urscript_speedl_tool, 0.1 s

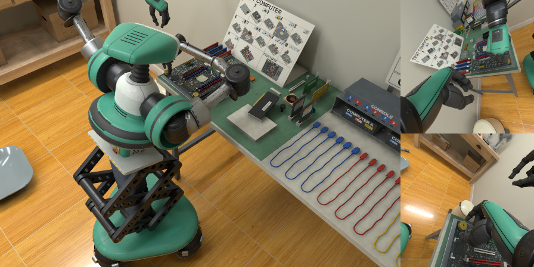R -163 1063 1376, 2 100 0, -48 1 88, 19, tips 14 23 124, 15 71 125, 6 43 73, -10 41 64, -22 39 57. L -199 939 1565, 1 100 1, -94 1 34, 13, tips 15 -33 125, 24 -61 126, 7 -61 126, -10 -41 66, -21 -39 59. Base. Camera 1964, -1 74 67, 100 1 0

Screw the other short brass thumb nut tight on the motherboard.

speedl(in_tool([-0.006, 0.004, 0.007, -0.02, -0.02, -1.89]), a=5) # right
rq_move(203) # right
set_thumb([0.000, 0.000, 0.000]) # right
set_index([0.000, 0.000, 0.000]) # right
set_middle([0.000, 0.000, 0.000]) # right
set_ring([0.000, 0.000, 0.000]) # right
set_little([0.000, 0.000, 0.000]) # right
speedl(in_tool([0.000, 0.000, 0.000, 0.00, 0.00, 0.00]), a=5) # left
rq_move(219) # left
set_thumb([0.000, 0.000, 0.000]) # left
set_index([0.000, 0.000, 0.000]) # left
set_middle([0.000, 0.000, 0.000]) # left
set_ring([0.000, 0.000, 0.000]) # left
set_little([0.000, 0.000, 0.000]) # left
set_base([0.000, 0.000, 0.00])
